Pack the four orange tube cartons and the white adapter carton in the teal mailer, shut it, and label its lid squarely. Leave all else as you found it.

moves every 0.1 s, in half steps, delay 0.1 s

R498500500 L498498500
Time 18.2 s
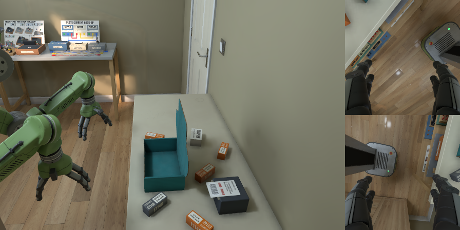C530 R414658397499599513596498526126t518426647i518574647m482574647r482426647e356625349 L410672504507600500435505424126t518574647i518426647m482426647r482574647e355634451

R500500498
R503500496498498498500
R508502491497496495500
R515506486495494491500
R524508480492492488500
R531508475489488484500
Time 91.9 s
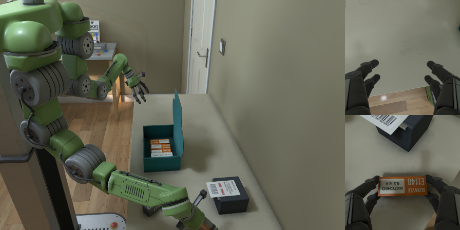C530 R527695393535586536571500430091t519446647i518553647m482553647r482446647e434635401 L459675604550586496492500400105t518561647i518440647m482440646r482560647e408633533

R498412500500498500500i500478499m500478499r500524499
R509400516500494500500t500514500
R526396537502492500500
R538398553502490502500
R543402566500490502500
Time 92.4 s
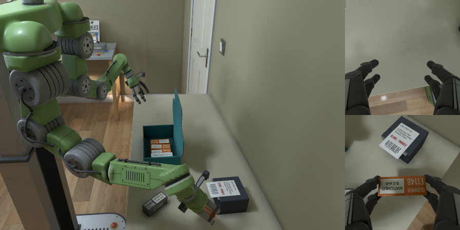C530 R530671397534586537574500433089t519447647i518552647m482552647r482447647e438626401 L458675604550586496492500400105t518561647i518440647m482440646r482560647e408633533

R542406576500490500500
R534412585500490498500
R529416590502490498500
R522420595502492500500
R517424600502492500500
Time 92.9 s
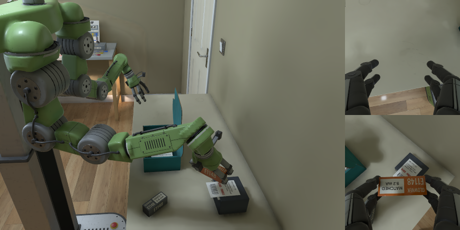C530 R539650416531587539579499439089t519447647i518552647m482552647r482447647e446617405 L459675604550586496492500400105t518561647i518440647m482440646r482560647e408633533

R513430604500494500500
R506432607500494500500
R500436608502494500500
R493438610502494498500
R489442612500494498500
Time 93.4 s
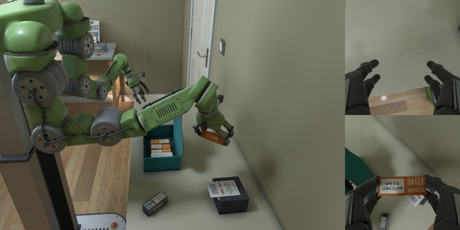C530 R541630448528587541583500444089t519447647i518552647m482552647r482447647e453605416 L459675604550586496492500400105t518561647i518440647m482440646r482560647e408633533

R483444611500494500500
R479446612502492500500
R473450611502492498500
R465454610502492498500
R457456608502490500500
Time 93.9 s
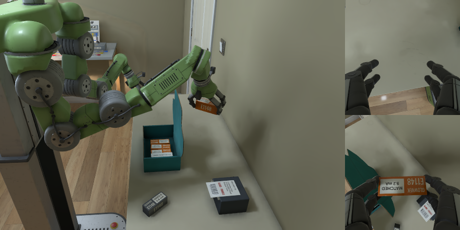C530 R536617478526587543586499449089t519447647i518552647m482552647r482447647e455597429 L459675604550586496492500400105t518561647i518440647m482440646r482560647e407633533

R449462607500488500500
R442466604500486500500
R430470600502484500500
R423474594502484500500
R414482589502482500500
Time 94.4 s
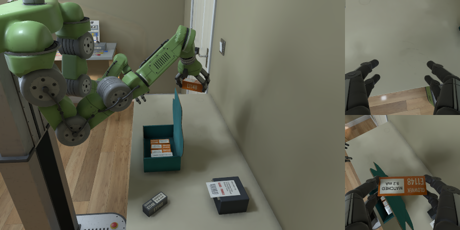C530 R521608506520587545591500460089t519447647i518552647m482552647r482447647e451591441 L459675604550586496492500400105t518561647i518440647m482440646r482560647e407633533

R407490583502480500500
R402500576502478500500
R399508570500476500500
R396522559500474500500
R398536550502474500500
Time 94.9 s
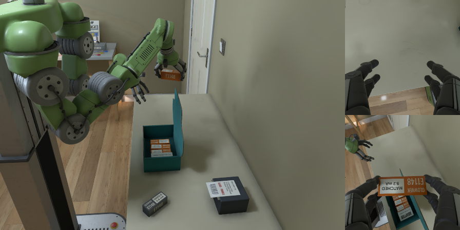C530 R498607525513587548597499475089t519447647i518552647m482552647r482447647e444591446 L458675604550586495492500400105t518561647i518440647m482440646r482560647e407633533

R409552533502476500500
R426562520500476500500
R447582501500478502500
R466598488500482502500
R486612473502486502500
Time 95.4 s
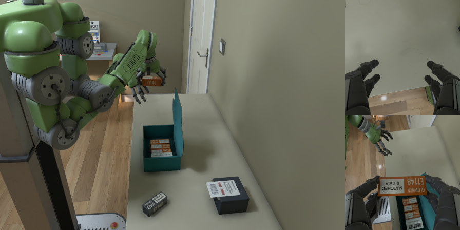C530 R476625533501587550600499499089t519447647i518552647m482552647r482447647e433603444 L458675604550586495492499400105t518561647i518440647m482440646r482560647e408633533

R502618464502488500500
R517618458500490500500
R526614458500492500500
R531606461500494500500
R534596465500496500500
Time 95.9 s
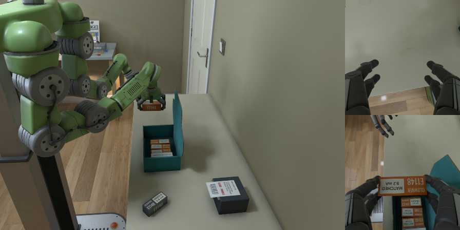C530 R479656524496587550600500508089t519447647i518552647m482552647r482447647e432617435 L459675604550586495492500400105t518561647i518440647m482440646r482560647e408633533

R535576474
R531558483
R518532491
R505510495
hold
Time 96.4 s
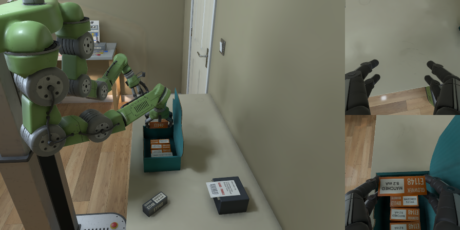C530 R486672520495587550600500510089t519447647i518552647m482552647r482447647e434622435 L459675604550586495492500400105t518561647i518440647m482440646r482560647e408633533

hold
hold
hold
R498496498
hold
hold
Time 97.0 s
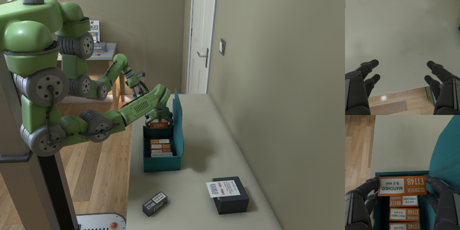C530 R486671520495587550600500509089t519447647i518552647m482552647r482447647e434622434 L459675604550586495492500400105t518561647i518440647m482440646r482560647e408633533

hold
R499522496
R499544496
R499554496
R498552498
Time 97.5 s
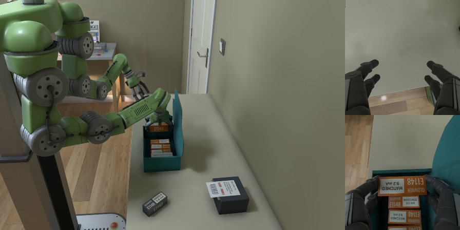C530 R486678520495587550600500510089t519447647i518552647m482552647r482447647e434624434 L459675604550586495492500400105t518561647i518440647m482440646r482560647e408633533

R498548498
R498540498
R498530498
R498524498
R498522498
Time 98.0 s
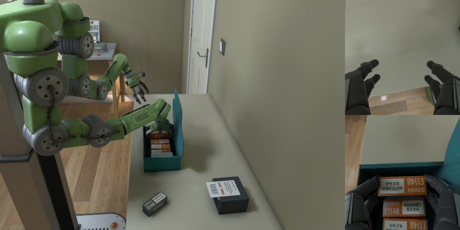C530 R486689519495587550600500510089t519447647i518552647m482552647r482447647e434627435 L459675604550586495492500400105t518561647i518440647m482440646r482560647e408633533

R498522498
R498524498
R498520498
R498512498
hold
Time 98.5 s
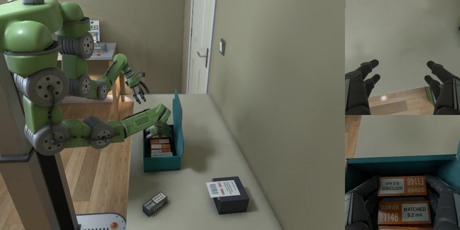C530 R486695519495587550600500510089t519447647i518552647m482552647r482447647e435629435 L459675604550586495492500400105t518561647i518440647m482440646r482560647e408633533

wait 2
R498500500t500507500i500489500m500489500r500512500
Rt500501500i500500501m500500501r500500501
R498496498t500499500i500501500m500501500r500499500
R498486498t500499500i500501500m500501500r500499500
R498464498t500498500i500501500m500501500r500499500
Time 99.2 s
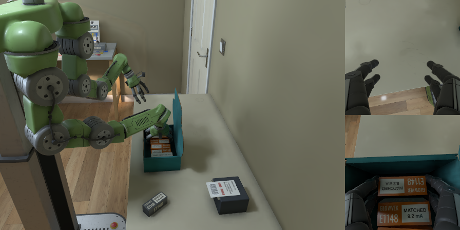C530 R486695520495587550600500509093t519445647i518554647m482554647r482445647e435629435 L459675604550586495492500400105t518561647i518440647m482440646r482560647e408633533

R498438498t500498500i500502500m500502500r500498500
R496412497t500494500i500506500m500506500r500494500
R494394501498500500500t500496500i500505500m500504500r500495500
R480386509490500498500r500498500
R464388520480500499500
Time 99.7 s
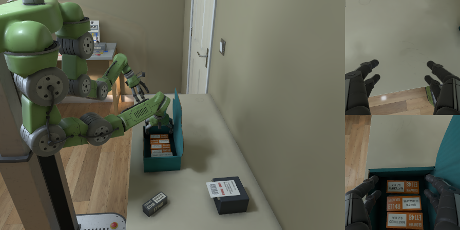C530 R486677520496587550600500509104t519440647i518559647m482559647r482440647e434623434 L459675604550586495492500400105t518561647i518440647m482440646r482560647e408633533

R451390528472500499500
R444390533468500499500e505434564
R448388532466500498500e510428573 Le500502500
R461384526466500498500
R484384511470500497500e517412566 Le500502502
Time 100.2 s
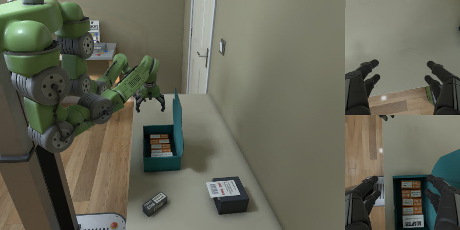C530 R474646527498597525600499509105t519440647i518560647m482559647r482440647e435602450 L458675604550586496492500400105t518561647i518440647m482440646r482560647e408633533

R507388497478500498500e523422553 Le500504502
R533392483486502500500
R558398471492502501500e541428523 Le500502502
R574408460e547442508 Le500504502
R583420451500502500500
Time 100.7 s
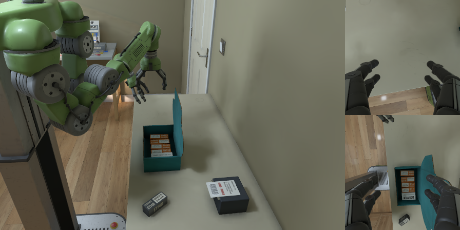C530 R481618524499599510600500508105t519440647i518560647m482559647r482440647e443584458 L459675604550586496492500400105t518561647i518440647m482440646r482560647e408634533

R589432442504504499500
R590444434508502499500
R592458426508502499500e554480471
R593470421510502500500e556492467
R591486416512502500500e553502460
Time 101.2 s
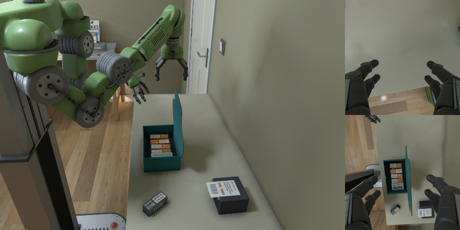C530 R503604510499599515600500506105t519440647i518560647m482559647r482440647e453575452 L459675604550586496492500400105t518561647i518440647m482440646r482560647e408634533

R589500410512502500500e551512454
R579518406512502500500
R571530403512500500500
R564544401510500500500
R555556402510500500500
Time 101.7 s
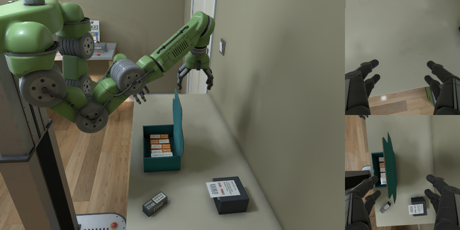C530 R528606485498596527600501505105t519440647i518560647m482559647r482440647e468581437 L459675604550586495492500400105t518561647i518440647m482440646r482560647e408635533

R545568402510502500500 Le500486498
R537574405510502500500
R528580407510504500500e501554445
R520588408510504500500e493554448
R509590412508506499500e486564451 Le502502502
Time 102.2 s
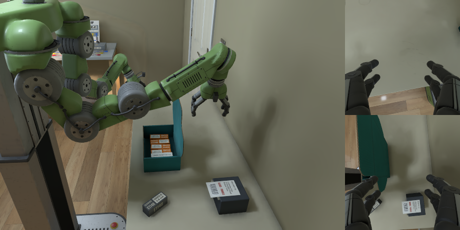C530 R540626461498593536600501503105t519440647i518560647m482559647r482440647e470596422 L459675604550586495492499400105t518561647i518440647m482440646r482560647e407634533

R500594417508506499500
R487596423511508498500
R474600429511512498500
R460602438508516499500
R446600446508518499500
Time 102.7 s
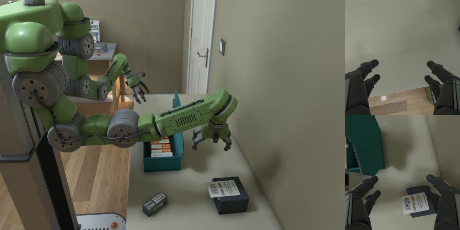C530 R538651441502590544600500495105t519440647i518560647m482559647r482440647e459616411 L459675604550586495492499400105t518561647i518440647m482440646r482560647e407634533

R432594460508520499500
R423584475506522499500
R427566488504520499500
R440546496504516499500
R465526500
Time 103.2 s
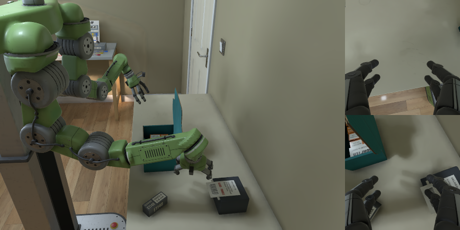C530 R522672433511587548598500479105t519440647i518560647m482559647r482440647e439630409 L458675604550586495492500400105t518561647i518440647m482440646r482560647e408634533

R488510500e488514500 Le500498500
hold
hold
hold
B493502500
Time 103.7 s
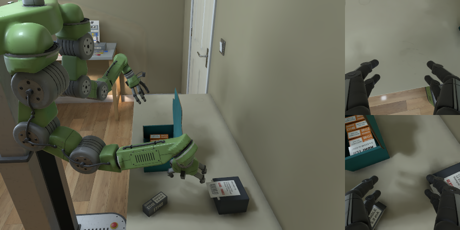C530 R518675433513586549597500475105t519440647i518560647m482559647r482440647e434633409 L459675604550587495492500400105t518561647i518440647m482440646r482560647e408633533

B482505501
B469509501
B457513502
B447516502
B441518503
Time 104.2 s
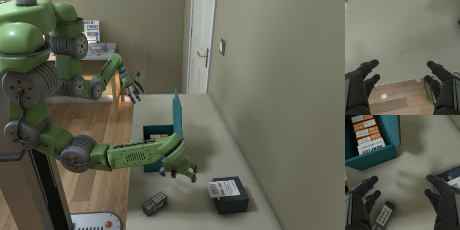C530 R504675436512586549597500476105t519440647i518560647m482559647r482440647e416633413 L444675607550587496492500400105t518561647i518440647m482440646r482560647e389633536

R496498501 B439518503
B438518503
B441517502
B447516502
B456513502
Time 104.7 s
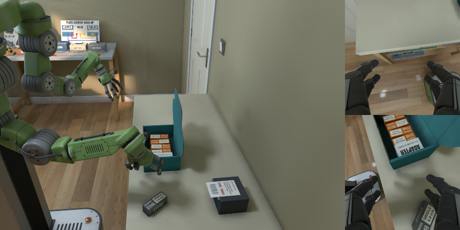C530 R474675444512587549597500477105t519440647i518560647m482559647r482440647e391633418 L412675613550586496493499400105t518561647i518440647m482440646r482560647e362633542

B466510502
B478507501
B490503500
hold
hold
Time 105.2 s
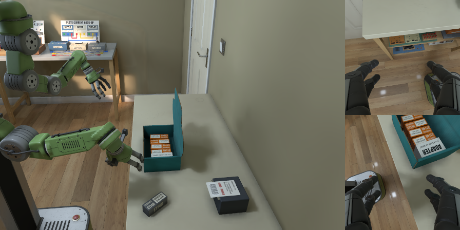C530 R456674448512586549597499477105t519440647i518560647m482559647r482440647e374633422 L394675617551586496494500400105t518561647i518440647m482440646r482560647e346633545

hold
hold
hold
R494498499
R498510498e502510500 L498510498e500510500
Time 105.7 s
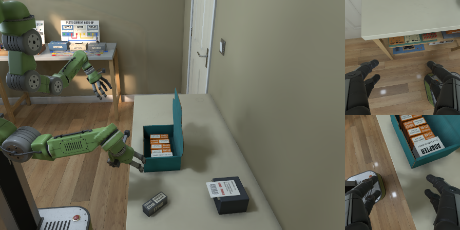C530 R458675447512587549597500477105t519440647i518560647m482559647r482440647e375633422 L395675617550586496494500400105t518561647i518440647m482440646r482560647e346633545

R502526498e502526500 L502526498e502528500
R500540498e500540500 L502540498e500540500
R500542500e500544500 L500540498e500542500
R498536500e500538500 L498534498e500538500
R496518499e500522500 L496518499e500524500
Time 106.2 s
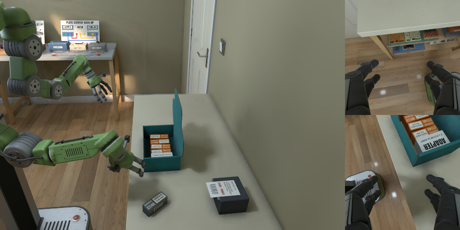C530 R458682447512587549597500477105t519440647i518560647m482559647r482440647e375640422 L396683617550587496493499400105t518561647i518440647m482440646r482560647e346640545

R496504497 L496504499
hold
hold
hold
R501472492t500502500 L523482486500516500500t500498500i500501500m500502500r500499500
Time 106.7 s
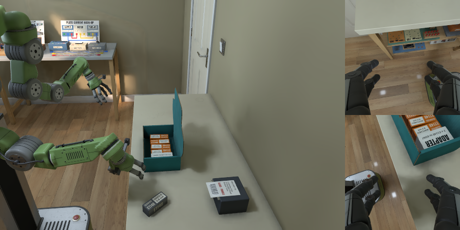C530 R458685447512587549597500477105t519440647i518560647m482559647r482440647e375643422 L396685617550586496494500400105t518561647i518440647m482440646r482560647e346643545

R506444487500498500500t500507500i500494500m500494500r500506500 L548464470500532500500t500493500i500507500m500507500r500493500
R517432485500494500500t500512500i500489500m500489500r500511500 L570452457500542500500t500488500i500512500m500513500r500488500
R528438489500492500500t500510500i500489500m500489500r500511500 L582452449500546500500t500490500i500512500m500513500r500488500
R536438490502492498500t500507500i500489500m500489500r500511500 L589450442500546498500t500493500i500512500m500513500r500488500
R540438491502490498500t500504500i500489500m500489500r500511500 L591452441500544498500t500496500i500512500m500513500r500488500
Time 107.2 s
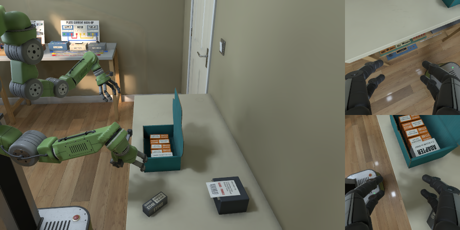C530 R463671445510586549598500481083t519451647i518550647m482549647r482451647e381636421 L412676607546587481463500407081t518549647i518452647m482453646r482549647e351638549

R540438491500490500500t500504500i500489500m500489500r500511500 L591456441500540498500t500496500i500512500m500512500r500488500
R544438491500488500500t500506500i500488500m500488500r500512500 L589458440501540496500t500494500i500512500m500512500r500488500
R548442494500488500500t500507500i500488500m500488500r500512500 L591458441501540496500t500492500i500512500m500512500r500488500
R552444495500488498500t500508500i500488500m500488500r500512500 L593458441503540496500t500490500i500512500m500512500r500488500
R553446497500488498500t500511500i500487500m500487500r500513500 L593456443503544496500t500488500i500512500m500512500r500488500e572466520
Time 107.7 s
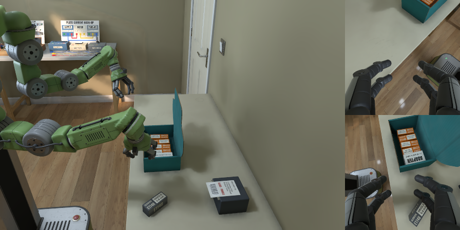C530 R476654443504586551600500492054t519461647i518531647m482530647r482469647e399621418 L439664590536586465428502430051t518538647i518471647m482473646r482529647e368628554

R555448497500488498500t500512500i500488500m500489500r500512500 L592454447503548496500t500488500i500505500m500505500r500493500
R557450498499490496500t500512500i500494500m500494500r500506500 L594452447503548494500t500488500i500505500m500505500r500495500
R559454498499494494500t500512500i500496500m500496500r500504500 L594450447503546494500t500494500i500502500m500501500r500498500
R557462500499496492500t500504499i500492498m500492498r500508498 L592452447503542492500t500497499i500509498m500509498r500491498
R556468504502500488500t500502500i500498500m500499500r500501500 L590452446502534490500t500498500i500502500m500501500r500498500
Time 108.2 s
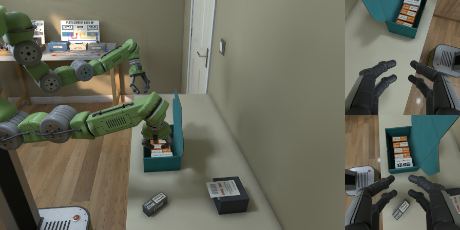C530 R492642443502586551600497501025t519478647i518519647m482518647r482481647e415607418 L464652576522586455406506466028t518524647i518480646m482481646r482520646e389614559

R556476507502502486500t500503500 L591458443500524488500t500498500i500502500m500502500r500498500
R553482509504504487500 L590462438498516487500t500492498i500508497m500507497r500492497
R550492515505504485500r500499500 L590470436498508487500t500496500i500499500m500498500r500501500
R547502520507504483500i500501500 L588474434498500486500t500497499i500504499m500504499r500496499
R539510523507504485500 L583482433496494485500t500501501i500495502m500495502r500505502
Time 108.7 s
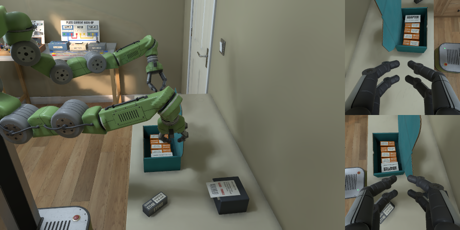C530 R507639447513583554599485499022t519481647i518519647m482519647r482481647e423605418 L489643560523584450403515480017t518518646i518485645m482485645r482515645e406604556

R531516522504504489500 L574490436496492487500
R522522524504504490500 L558502443496492489500
R516522523503502492500 L540512456497492491500
R507514515503502494500e505504505 L518512477e508520489
L503504492
